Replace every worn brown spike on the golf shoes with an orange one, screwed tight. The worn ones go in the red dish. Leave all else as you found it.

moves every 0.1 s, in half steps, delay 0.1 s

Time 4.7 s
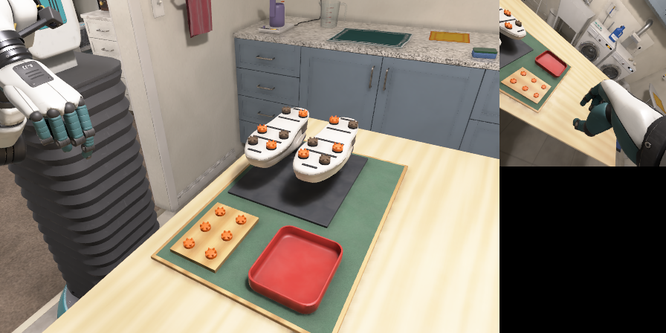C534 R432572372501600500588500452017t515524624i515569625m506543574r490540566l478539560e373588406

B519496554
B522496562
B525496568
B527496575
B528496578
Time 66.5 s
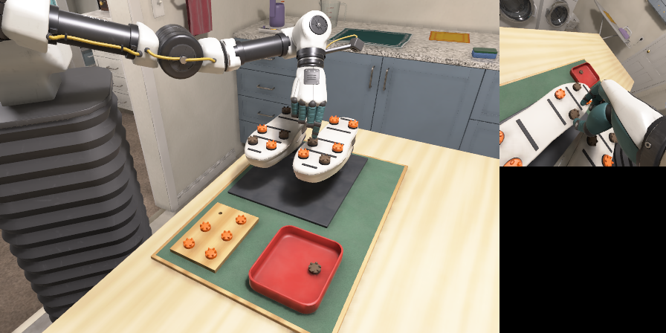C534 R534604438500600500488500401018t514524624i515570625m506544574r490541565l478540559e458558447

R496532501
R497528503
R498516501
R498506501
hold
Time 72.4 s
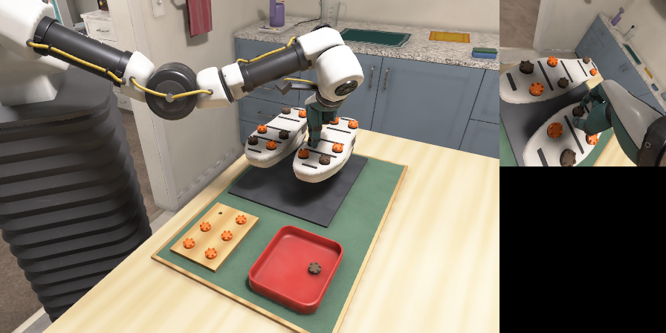C534 R534609438500600500507500600016t517525624i515568626m507545563r490543556l478542551e457572414

R496502501500596500500t499500500m500499506r500498506l501498505
R497500503500606500500m500500506r500499504l501497505
R498500504500614500500t499500500m500500503r500499507l500499504
R498500504500618500500m500500502l500500503
R497500503500618500500m499500502r500499505l500500502
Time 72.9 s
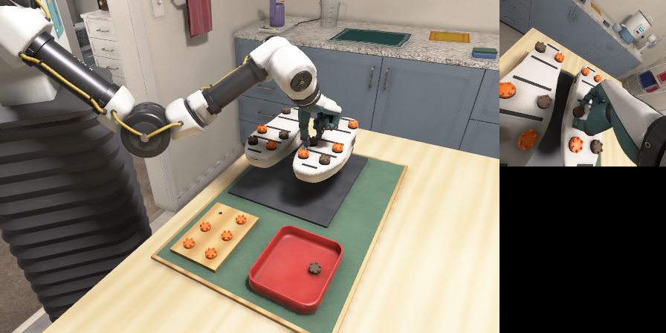C534 R533609438499600501584500555017t515525624i515569626m507544569r490540564l478540557e441590418

R498500501499618498500r500500502
R500500503497618500500m500500502r500500501l500500501
R500502503497618500500m500500502l500500501
R500500503498620501500m500500502
R498502504498620501500m500500502
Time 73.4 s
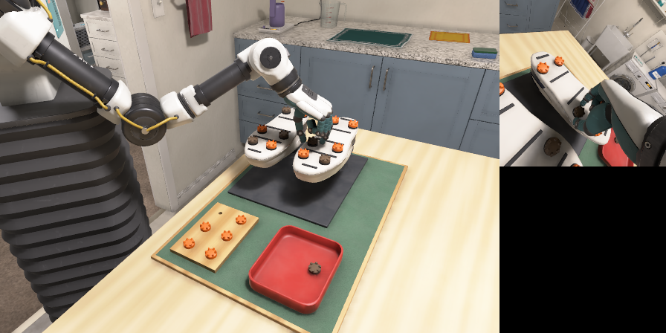C534 R533609437500600501590500457017t515525624i515569626m506544572r490540566l478540559e437590438

R500498503498618501500m500500502l501499501
R500500503497612503500
R500498503497604503500
R498498501497592500500
R498498501499578498500
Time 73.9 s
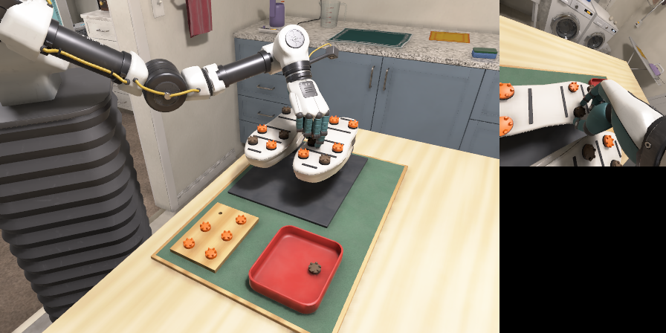C534 R533609438500600500519500402017t515525624i515569626m506544574r490540566l479539560e450572446

R497500500500564500500
R497500500500540500500
hold
hold
hold
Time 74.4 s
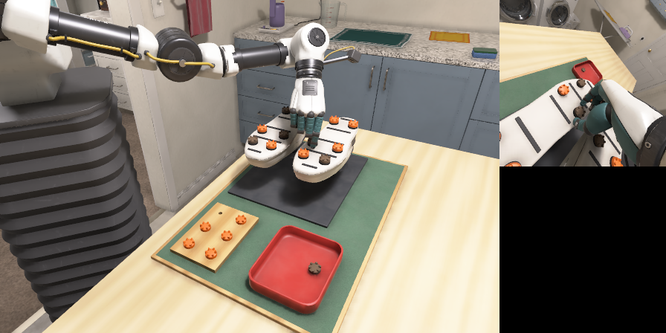C534 R533609438500600500488500401017t515525624i515569626m506544574r490540566l479539560e457560447

hold
Rt500505500i500493499
hold
R497500503501498502500i500493500
R497500503501494502500t499500500i500499500
R498500501500474500500t500505498i501494498l500500499
R498502501500452500500t501510497i502489496m500500497r500500497l500500497
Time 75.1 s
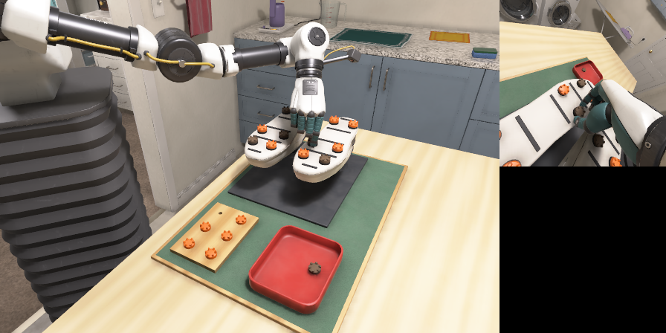C534 R533609438500600500492500400011t515528625i515565626m506544574r490540566l479539560e456563447

R497502503500432500500t501514496i502486495
R497500503500416500500m500500497r500500497l501500497
R497500503499402498500m500500497r500500497l501501498
R497500500499392498500m500500497l501501498
R497500500500386500500i502486496m500500497r500500497l500500498
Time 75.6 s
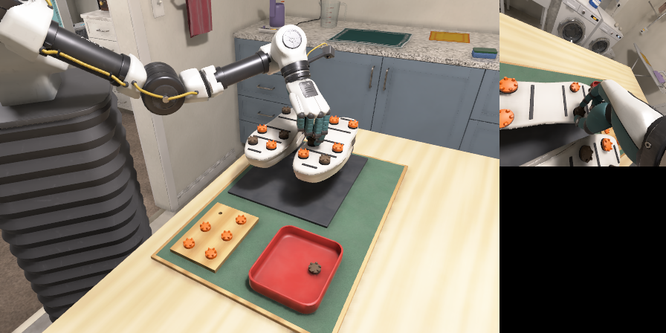C534 R533609438500600500557500418009t516530624i515564625m506544570r490540562l479540556e441584443

R497500500500384500500m500500497r500500497l500500498
R498500501502382499500
R498500501502382499500m500500497r500501497l500501498
R498500501500382500500
R498500501500380500500m500500497l500501498
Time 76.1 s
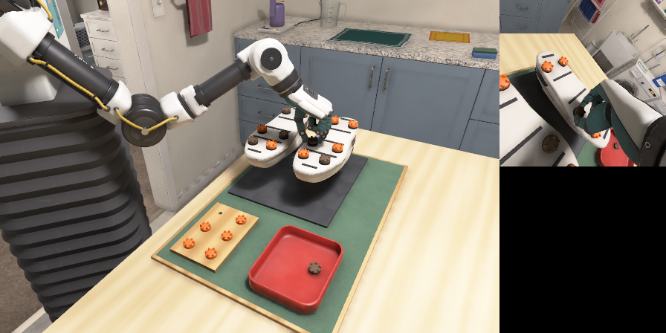C534 R533609438500600500600500505009t516530624i515564625m507544566r490540558l479540552e437592427

R498500501500380500500
R498500501501380502500i502487496m500501498r499501499l500501499
R498500501501384502500
R498498501501390502500
R498498501501396502500r500502499
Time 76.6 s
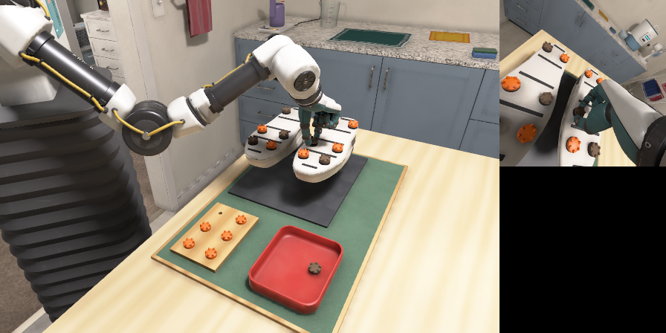C534 R533609438501600499548501588009t516530624i515563625m507545563r490542556l478542551e450581413

R498498501501410502500
R498500501501428502500
R498500501501440502500
R498498501500460500500
hold
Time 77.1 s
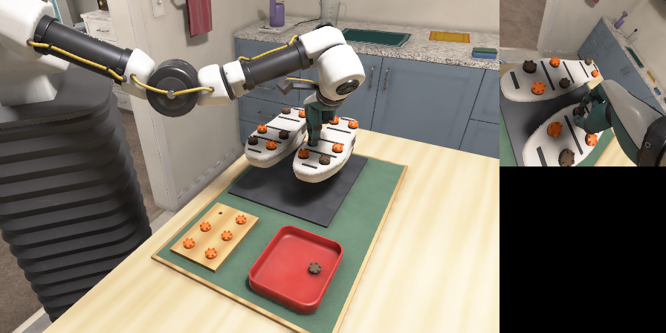C534 R533609438499600500483500599009t516530624i515563625m507545562r490543556l478542551e463561418

hold
hold
Rt499507498i501493498
R498500501500504500500t500501500i500499500
R498500501500524500500t500498500i500502500
R498500501500546500500t500497500i500504500
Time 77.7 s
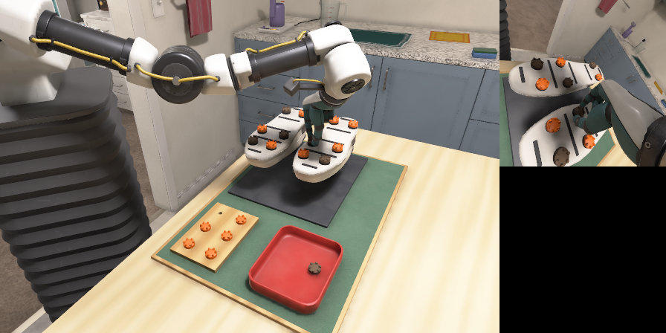C534 R533608438500600500482500598011t517529624i515564625m507545562r490543556l478542551e462563417

R496500501500562500500
R496502501500580500500
R496502501500594500500t500499500m500499504r500499502l500499501
R497502503502608499500t499499500m500499506r500498506l501498505
R498500504502612499500i500501500r500499504l500499504
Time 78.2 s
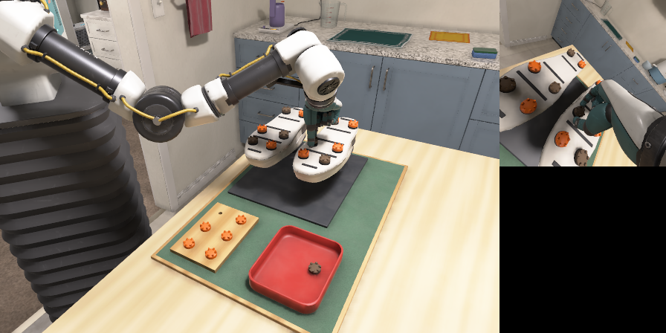C534 R533609437499600500545501589015t516526624i515568625m507545565r490542557l478541551e447584413

R498500504500618500500t499499500m500501504r500497504l500499503
R500500503500618500500m500501504r500498504l501498503
R498502501497618500500m500500502l501498503
R498502501497618500500m499500502
R498500504498618501500m499500502r500500502l500500502
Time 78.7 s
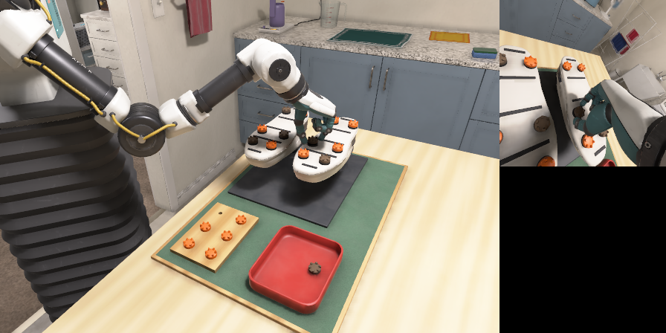C534 R533609437500600501600500509016t515525624i515569625m507545571r490539564l479538557e436592430

R498500504498618501500
R498500504498618501500m500500502r500501501
R500500503496618501500r500501501l500501501
R500500503496614501500m500499501
R500500503498608501500m500499501
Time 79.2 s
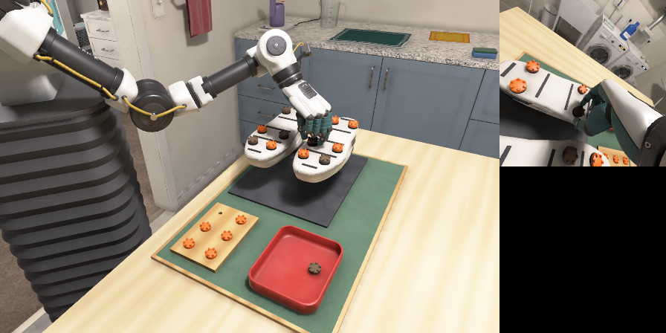C534 R533609437500600501559501419016t515525624i515569625m506544573r490540566l478539559e444581444

R498500501500594500500
R498498501500580500500m500500501
R497500500498566501500
R497498500500540500500
R497500500500518500500
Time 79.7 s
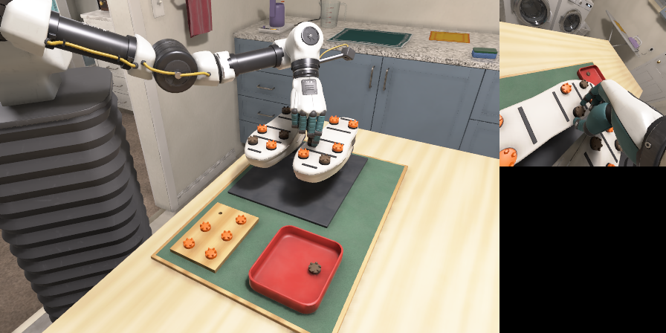C534 R533609438500600500492500400016t515525624i515569625m506543574r490540566l478539560e457560447

hold
hold
hold
Rt500504500i500496500
R498500501500498500500
Rt500504500i500496500
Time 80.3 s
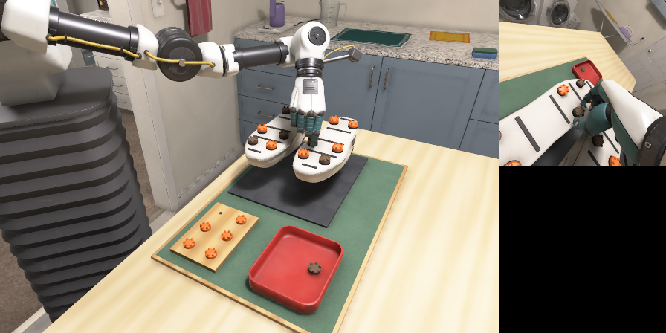C534 R533609438500600500488500401014t515527624i515568625m506544574r490540566l478539560e458559447

Rt500504500i500495500
Rt500499500i500498500
R498502501500494500500t500504499i500495499m500500499
R498502501500472500500t500510497i501490497m500500497r500500497l501500497
R497502503500448500500t501514496i502487496
R496502501500426500500i502487496m500500497r500500497
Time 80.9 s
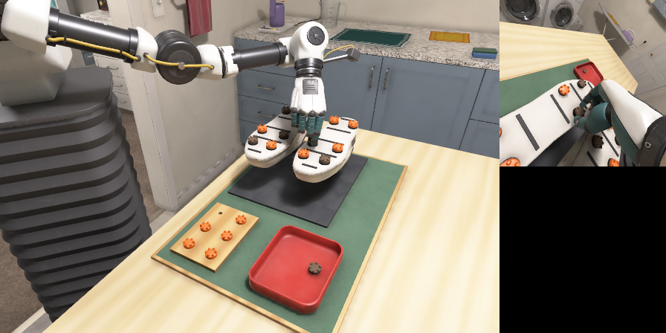C534 R534609438500600500501500400009t515530624i515565625m506544572r490540564l479539558e453567446

R496500501499410498500t500513497i502486496m500500497r500500497l501501497
R496500501499398498500m500500497r500500497
R497500500500390500500m500500497
R497500500500384500500t500513496m500500497r500500497l500500498
R497500500500382500500
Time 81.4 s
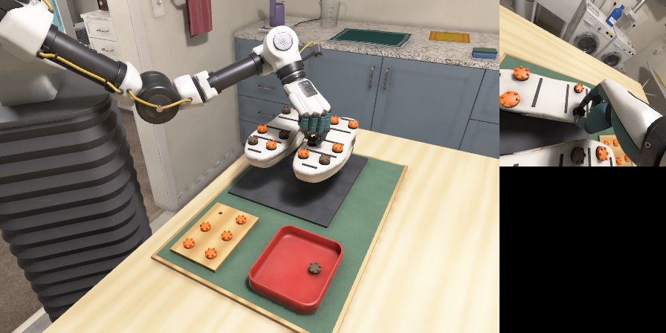C534 R533608438499600500574501433009t516530624i515564625m506544568r490540560l479540554e439587441

R497500500502380499500m500500497r500501497l500500498
R500500500502382499500
R500500500502382499500m500500497l500501498
R500500500500382500500
R498500501500382500500m500501498r499501499
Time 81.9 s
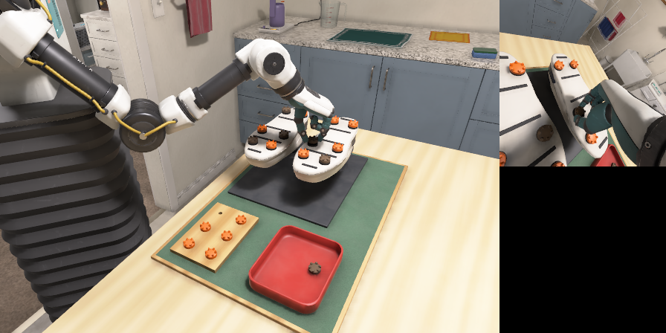C534 R533608438500600499596500529009t516530624i515564625m506544564r490541557l479541552e439591422

R498500501501382502500
R500500500503384503500
R500500500503388503500t499513496r500502499l500501500
R500500500503396500500
R498500501503414500500
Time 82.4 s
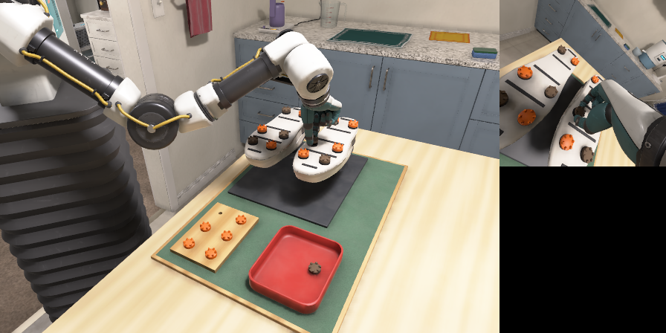C534 R533608437500600499528501596009t516530624i515564625m506545562r490543556l478542551e454576413

R498500501501430502500
R500500503501442502500
R500500503501466502500
hold
hold
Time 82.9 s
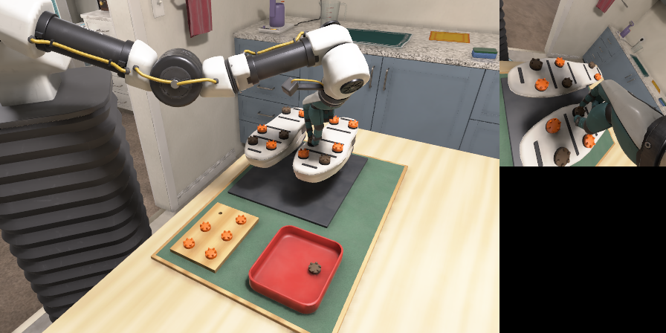C534 R533608437500600501479500598009t516530624i515564625m506545562r490543556l478542551e463560418

R497496503
R498488501498502501500
R498474501498512501500
R499462498500522500500
R493460477500532500500t501509498i502490497
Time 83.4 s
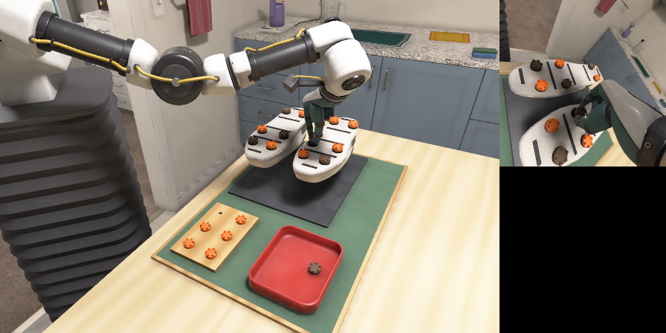C534 R534605438500600500484500599009t514530624i515564625m506545562r490543556l478542551e462564417

R488464452500538500500t500505499i501494498
R484476429501540502500i501493498m500500501r500499501
R483490417501540502500t501508498i501492498
R483498411500540500500t501507498i501493498
R482504409500540500500t501506499i501494499m500500501l501499501
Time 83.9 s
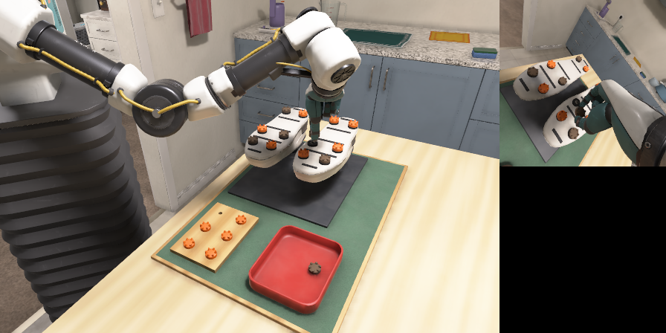C534 R531598422500600500517500599010t514530624i515564625m506545563r490542557l478542551e454574399

R482514409500540500500r500500501
R483524411500540500500m500500502
R484538418500540500500l500500501
R485546422500538500500
R485554425500540500500
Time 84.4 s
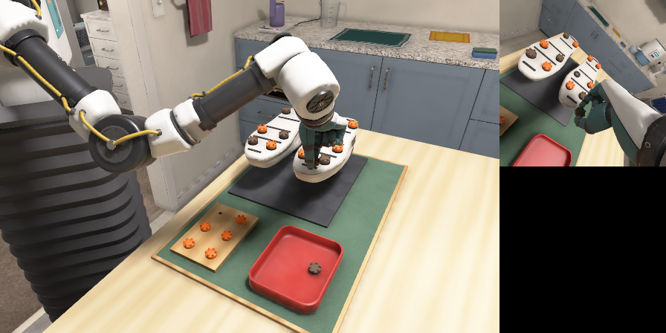C534 R527604400500600500550500587010t514530624i516565626m506545565r490542558l478541552e440578378

R486556430500540500500
R486560430500540500500
R488558431499538498500
R489556438499540498500t502506498
R488554450500540500500
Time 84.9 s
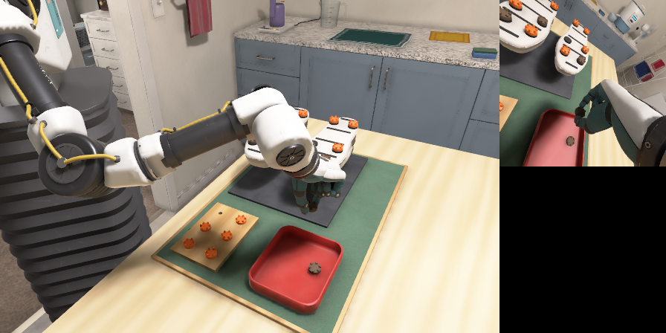C534 R524618381500600500576500565010t514530624i516565626m506545565r490542558l478541553e427579366

R492548470500534500500t502507498
R497540484499528498500t501506499
R500528497499518498500
R497518500
R498508501
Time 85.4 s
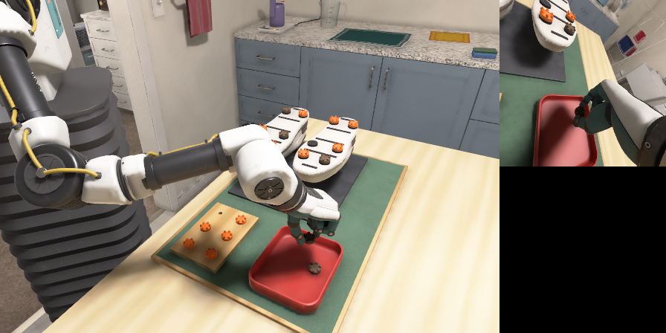C534 R523628375500600500590499544010t515530624i515565626m506545565r490542558l478541553e422582365

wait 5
R500500503
hold
hold
hold
R497512503
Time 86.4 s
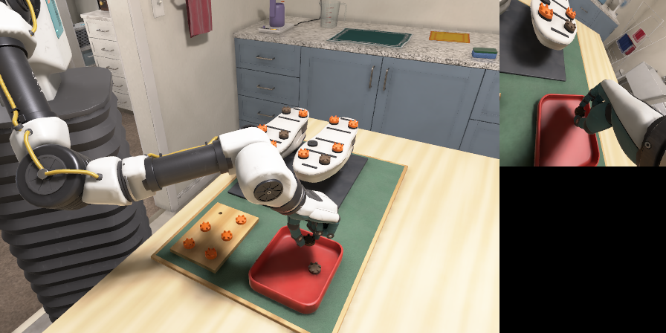C534 R523628375500600500590500544010t515530624i515565626m506545565r490542558l478541553e422582366

R497524503
R494538502
R494544502
R494546502498500501500
R497540503
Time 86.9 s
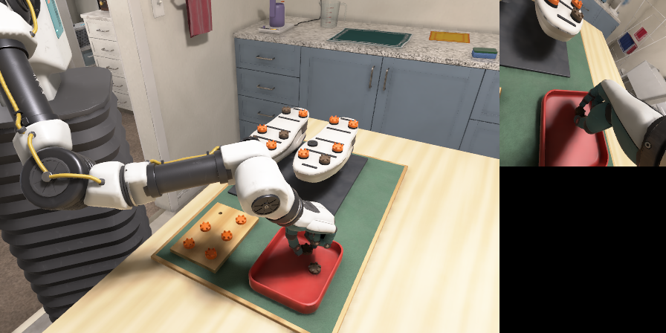C534 R522637376500600500590500544010t515530624i515565626m506545565r490542558l478541553e422585369

R498526501
R498514501
R498506501
hold
hold
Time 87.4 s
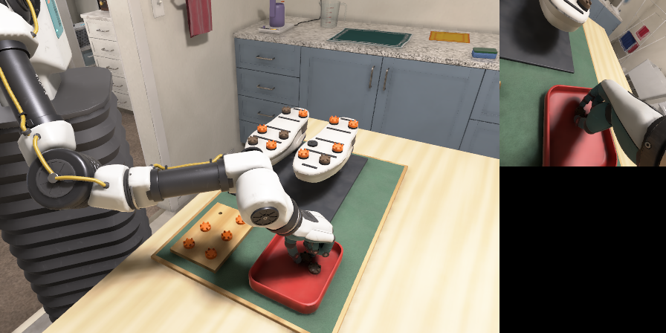C534 R522640376500600500590500544010t515530624i515565626m506545565r490542558l478541553e422586370

Rt500503499i500497499
Rt500499500i500499500
Rt500498500i500502500
R501500502t500496500i500504500
R501496502t500495500i500505500
R500488503
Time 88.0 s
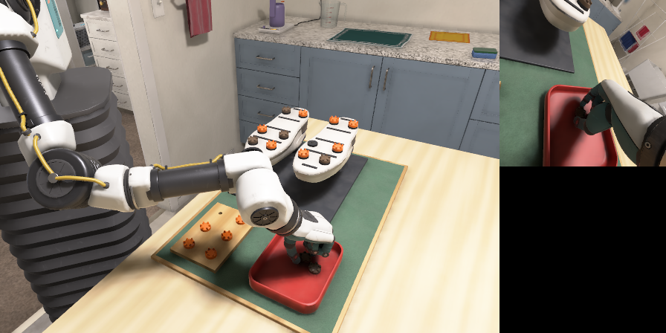C534 R522640376500600500590500544016t515526624i515569626m506545565r490542558l478541553e422586371

R498474501500506500500t500498500m500499504r500498503l500499502
R496460501500512500500m500499505r500499505l500499504
R484448506500516500500m500499507
R466444516500520500500i500499500r500500503l500500503
R438458530500522500500r500500502
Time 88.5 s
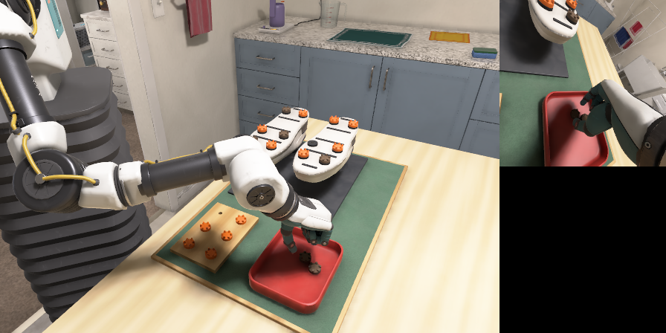C534 R519630377500600500594500535018t515524624i515571626m507543572r490541563l478540557e417584364

R416478541500522500500m500500502r500500502l500500502
R403494547500520500500r500500502
R400500547500520500500l501500501
R402502549501522502500r500499501
R403504547501522502500r500499501l501499501
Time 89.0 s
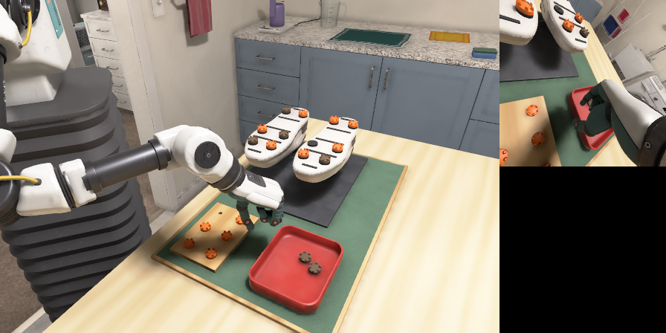C534 R496627387500600499599500517018t515524624i515570626m507543574r490541565l478540559e397579353

R403504547501522502500
R405504546501522502500
R411506544501522502500
R425512536500520500500
R450522525500518500500
